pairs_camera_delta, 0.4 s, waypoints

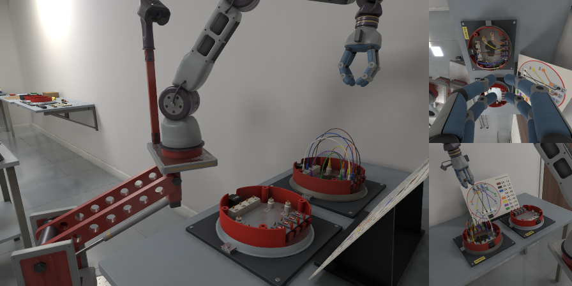R 424 -187 846, -13 98 12, 69 18 -70, 13, tips 18 -15 147, 18 14 147, -18 14 147, -18 -14 147. Base. Camera 414, -2 -96 -27

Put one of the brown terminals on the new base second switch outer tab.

position x=-1 y=+97 z=+27 grip=-1 thumb thumb_x=+0 thumb_y=+0 thumb_z=+0 index index_x=+0 index_y=+0 index_z=+0 middle middle_x=+0 middle_y=+0 middle_z=+0 ring ring_x=+0 ring_y=+0 ring_z=+0 | base forward=+0 left=+0 turn_left=+0.0
